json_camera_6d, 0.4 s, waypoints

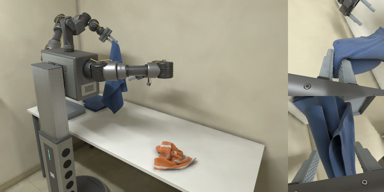R -90 -140 1636, -81 23 55, -47 30 -83, 67. L -227 -420 1634, 78 60 18, -63 74 24, 11. Base. Camera 850, 4 -93 -36
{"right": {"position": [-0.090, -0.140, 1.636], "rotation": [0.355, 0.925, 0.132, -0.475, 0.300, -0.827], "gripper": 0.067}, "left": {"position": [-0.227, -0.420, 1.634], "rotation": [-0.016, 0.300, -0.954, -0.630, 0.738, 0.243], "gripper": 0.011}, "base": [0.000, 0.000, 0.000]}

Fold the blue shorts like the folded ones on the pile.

{"right": {"position": [-0.123, -0.138, 1.653], "rotation": [0.387, 0.917, 0.097, -0.497, 0.296, -0.816], "gripper": 0.067}, "left": {"position": [-0.227, -0.420, 1.634], "rotation": [-0.016, 0.300, -0.954, -0.630, 0.738, 0.242], "gripper": 0.006}, "base": [0.000, 0.000, 0.000]}
